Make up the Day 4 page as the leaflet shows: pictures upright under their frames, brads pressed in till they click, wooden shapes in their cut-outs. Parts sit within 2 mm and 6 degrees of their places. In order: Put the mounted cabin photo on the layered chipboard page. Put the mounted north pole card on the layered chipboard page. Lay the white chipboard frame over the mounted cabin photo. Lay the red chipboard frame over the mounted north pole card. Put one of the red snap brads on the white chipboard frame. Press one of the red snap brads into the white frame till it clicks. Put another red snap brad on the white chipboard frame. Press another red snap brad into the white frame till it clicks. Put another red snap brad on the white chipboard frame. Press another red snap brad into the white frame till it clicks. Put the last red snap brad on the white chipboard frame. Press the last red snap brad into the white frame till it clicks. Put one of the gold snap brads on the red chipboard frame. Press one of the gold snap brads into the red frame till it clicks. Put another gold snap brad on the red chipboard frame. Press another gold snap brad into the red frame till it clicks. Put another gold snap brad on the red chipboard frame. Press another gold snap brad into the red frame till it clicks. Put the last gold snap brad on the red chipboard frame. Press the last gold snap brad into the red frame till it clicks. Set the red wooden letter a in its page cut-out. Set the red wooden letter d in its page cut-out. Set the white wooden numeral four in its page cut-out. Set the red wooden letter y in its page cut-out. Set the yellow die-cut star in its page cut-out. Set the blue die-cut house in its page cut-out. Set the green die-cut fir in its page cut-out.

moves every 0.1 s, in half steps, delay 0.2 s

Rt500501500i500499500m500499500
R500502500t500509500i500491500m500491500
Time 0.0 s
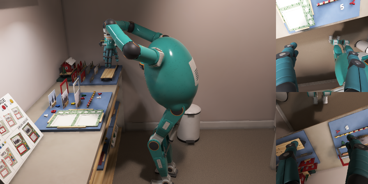C521 R440612750500600500470500405126t500425646i512574647m488574647e480565812 L455601657500600499530501595126t500575645i512426647m488426647e487570597

Rt500512500i500488500m500488500
R500504500t500511500i500489500m500489500
Rt500508499i500490499m500490499
Rt500507500i500489500m500489500
Rt500506500i500489500m500489500
Rt500506500i500488500m500488500
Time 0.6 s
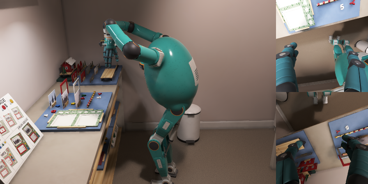C521 R440613750500600500470500405101t500440646i512558647m488558647e480565812 L455601657500600499530501595126t500575645i512426647m488426647e487570597

Rt500507500i500489500m500489500
Rt500508500i500489500m500489500 B500500501
Rt500508500i500488500m500488500 B501501505
Rt500509500i500488500m500488500 B501502511
Rt500509500i500488500m500488500 B501502517
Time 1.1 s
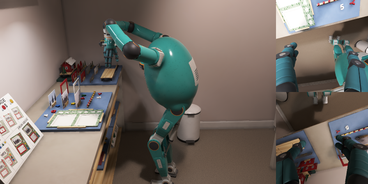C521 R439613750500600500470500405074t500450646i512541647m488541647e479565812 L455601657500600499530501595126t500575645i512426647m488426647e488570597

Rt500509500i500488500m500488500 B502503523
Rt500510500i500487500m500487500 B503504528
Rt500512500i500489500m500489500 B503505533
Rt500512500i500494500m500494500 B503506538
Rt500513500i500496500m500496500 B504506544
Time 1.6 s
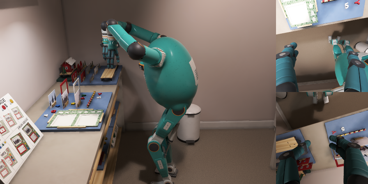C521 R437613742500600500476500403046t500462646i512525647m488525647e472565806 L459601650500600499523501597126t500575645i512426647m488426647e495570592

Rt500507500 B504507549
Rt500508497i500492497m500492497 B505508553
Rt500504500i500499500m500499500 B505509557
Rt500509497i500495498m500495498 B505509560
Rt500515495i500491497m500491497 B506509565
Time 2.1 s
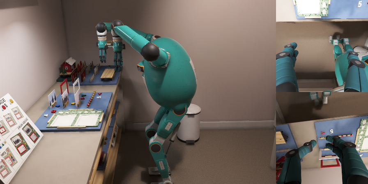C521 R431613718501600500495500400020t500478645i512515646m488515646e452565785 L470601632500600499504501600126t500575645i512426647m488426647e520570581

Rt500501500i500501500m500501500 B506510569
Rt500496503i500506502m500506502 B506511572
B506511574
B507511578
B507512580
